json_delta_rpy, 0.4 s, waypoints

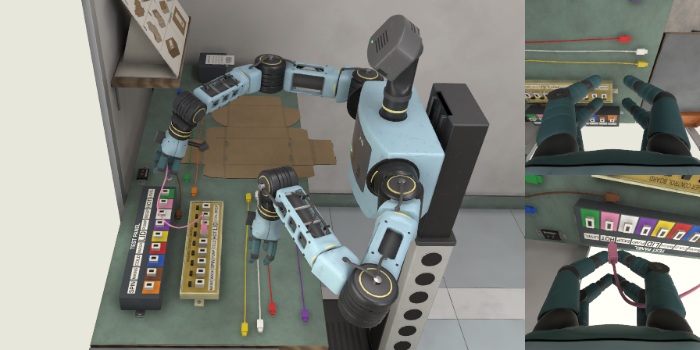R 636 -68 185, 38 2 -93, -13 99 -3, 5, tips 18 -10 130, 19 11 130, -19 5 128, -19 -5 128. L 376 230 182, 15 -1 -99, 1 100 0, 28, tips 19 22 131, 19 -22 131, -19 -22 131, -19 22 131. Base. Camera 427 1132 1173, -4 -77 -64, -100 3 4

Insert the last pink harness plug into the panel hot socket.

{"right": {"position": {"x": 22.7, "y": -10.3, "z": -59.1}, "rotation": {"roll": 1.8, "pitch": -2.5, "yaw": -8.0}, "grip": 0.00, "thumb": {"thumb_x": 0.1, "thumb_y": 29.5, "thumb_z": -19.7}, "index": {"index_x": 0.0, "index_y": -42.9, "index_z": -36.0}, "middle": {"middle_x": 0.0, "middle_y": -35.6, "middle_z": -30.9}, "ring": {"ring_x": 0.0, "ring_y": 35.8, "ring_z": -31.9}}, "left": {"position": {"x": -0.4, "y": 0.8, "z": -0.5}, "rotation": {"roll": 0.1, "pitch": 0.1, "yaw": 0.0}, "thumb": {"thumb_x": 0.0, "thumb_y": -0.5, "thumb_z": 0.0}, "index": {"index_x": 0.0, "index_y": -0.3, "index_z": 0.1}, "middle": {"middle_x": 0.0, "middle_y": 0.3, "middle_z": 0.1}, "ring": {"ring_x": 0.0, "ring_y": 0.1, "ring_z": -0.1}}, "base": {"forward": -0.2, "left": 0.1, "turn_left": 0.0}}
